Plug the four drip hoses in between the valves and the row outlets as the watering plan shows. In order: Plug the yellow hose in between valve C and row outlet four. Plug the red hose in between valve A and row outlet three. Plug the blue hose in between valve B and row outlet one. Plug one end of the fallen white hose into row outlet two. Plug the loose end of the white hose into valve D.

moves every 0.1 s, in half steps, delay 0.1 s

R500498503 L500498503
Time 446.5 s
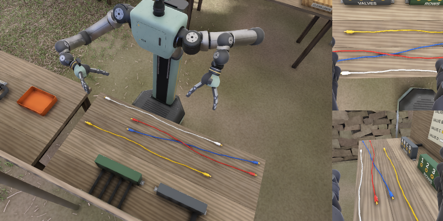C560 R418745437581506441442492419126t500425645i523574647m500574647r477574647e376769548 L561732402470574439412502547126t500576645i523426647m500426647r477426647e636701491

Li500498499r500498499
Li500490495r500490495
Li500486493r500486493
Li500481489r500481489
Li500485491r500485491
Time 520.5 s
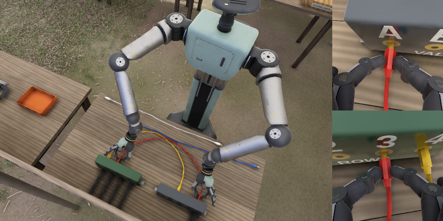C560 R451811347459575449413484547008t500484644i523578645m500510646r477577645e456701433 L567811297488574434407515534008t500516644i523422645m500490646r477422645e630701341

R495498487e501514501 L495498487i500500499e503512503
R495498490e503508500 Li500501500e501508501
L498496490
hold
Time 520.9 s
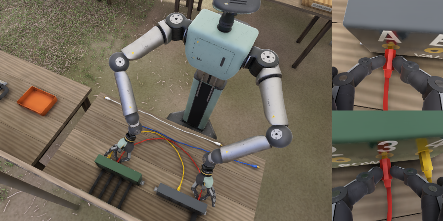C560 R450811346459576449413484547007t500485643i523578645m500510646r477577645e455703435 L566811296488574434407515534007t500516644i523422645m500490646r477422645e631703341

L497498492
Rt500517492m500473485 Lt500482492m500527485
R498498493t500506498m500490496 L498498493t500494498m500510496
R498496496t500499500m500500501 L498498496t500501500m500500501
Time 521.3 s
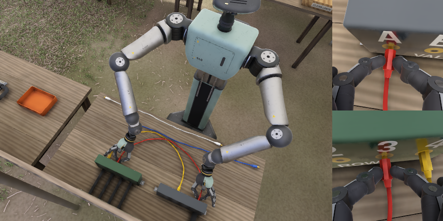C560 R450811346459576449413484546008t500485643i523578645m500510646r477577645e455703435 L566811296488574434407515534008t500516644i523422645m500490646r477422645e631703341

R499498499m500501500 L501498499m500499500
R502498504t500499500 L503500503500500500500t500501500
R508500515500496500500t500499500 L508502515500504500500t500501500m500499499
R512502525500492500500t500498500m500501500 L511502526499506499500t500502500m500498500e517508502
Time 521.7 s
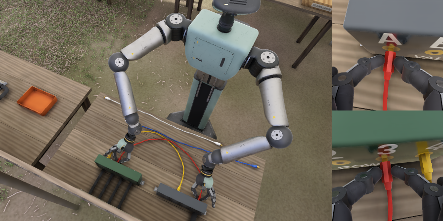C560 R450810346459575448413485547011t500483644i523578645m500512646r477577645e455703435 L566811296488574434407515534011t500517644i523422645m500488647r477422645e632702341

R512504528500492500500 L514504529499506499500e521512503
R511506524500492500500m500500499 L512506525500506500500m500499500e519510504
R508504512i500506497m500502499r500506497 Li500497499r500497499e510504501
Ri500514492m500504500r500514493 L502502504i500488493m500497500r500488494
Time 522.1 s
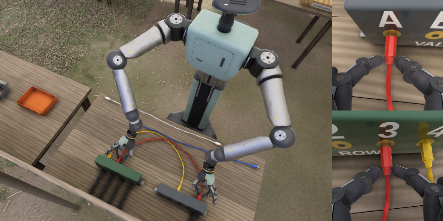C560 R453812351462575446410485541014t500482644i523578645m500513646r477577645e453702438 L568812301485574434409516538015t500519644i523422645m500487646r477422645e637704342

Rt500500501i500514492m500504501r500514492 Li500486492m500497500r500486492
Ri500513491r500513491 Lt500499501i500486492m500497500r500486492
Rt500499501i500514490m500500501r500514489 Lt500500501i500484489m500502500r500485489
R499496501t500503500m500496500r500511492 L500496500t500496500m500505500
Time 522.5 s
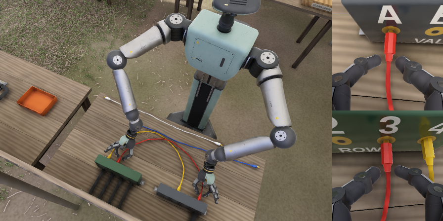C560 R453812351462575446410484541018t500481644i523592637m500517646r477592637e453702438 L568813301485574434409516539017t500519644i523408637m500484646r477408637e637704342

R499496499t500504500m500495500 L499496499t500495500
R499498499t500504500m500495500 Lt500495500i500498498m500505500
Rt500504500m500495500 Lt500496500m500505500
Rt500504500m500495500 Lt500495500m500505500
